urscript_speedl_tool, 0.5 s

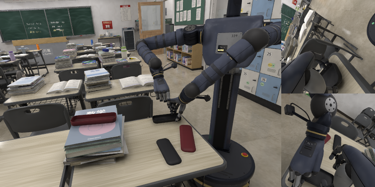R 114 398 828, 12 99 1, 9 0 -100, 38, tips 15 10 115, 15 83 116, 6 44 74, -10 40 66, -22 39 60. L 161 489 836, -32 95 -3, 11 0 -99, 54, tips 15 -11 124, 23 -80 125, 6 -80 125, -10 -43 56, -22 -42 51. Camera 1267, -2 38 93, 100 7 0

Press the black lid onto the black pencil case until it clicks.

speedl(in_tool([0.002, 0.081, -0.146, -0.06, -0.01, 0.55]), a=5) # right
rq_move(154) # right
set_thumb([0.000, 0.000, 0.000]) # right
set_index([0.000, 0.000, 0.000]) # right
set_middle([0.000, 0.000, 0.000]) # right
set_ring([0.000, 0.000, 0.000]) # right
set_little([0.000, 0.000, 0.000]) # right
speedl(in_tool([0.000, 0.000, 0.000, 0.00, 0.00, 0.00]), a=5) # left
rq_move(151) # left
set_thumb([0.000, 0.000, 0.000]) # left
set_index([0.000, 0.000, 0.000]) # left
set_middle([0.000, 0.000, 0.000]) # left
set_ring([0.000, 0.000, 0.000]) # left
set_little([0.000, 0.000, 0.000]) # left
